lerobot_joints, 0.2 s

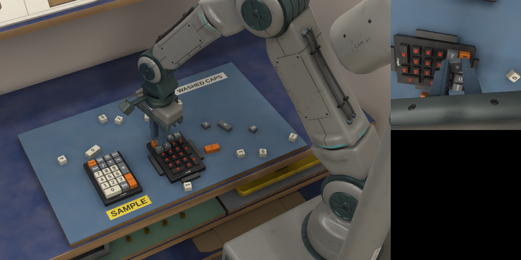R joints -23 31 -1 111 1 37 99, 499 180 73, 1 1 -100, 98 21 1, 16. Torso joints 516. Camera -366 642 1104, 58 -38 -72, -52 -85 3
{"j1.pos": -22.7, "j2.pos": 31.4, "j3.pos": -0.7, "j4.pos": 111.2, "j5.pos": 1.4, "j6.pos": 36.8, "j7.pos": 98.6, "grip.pos": 15, "t1.pos": 516.5}

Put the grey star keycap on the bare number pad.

{"j1.pos": -22.7, "j2.pos": 30.2, "j3.pos": -4.5, "j4.pos": 114.9, "j5.pos": 3.9, "j6.pos": 34.4, "j7.pos": 105.9, "grip.pos": 0, "t1.pos": 516.5}
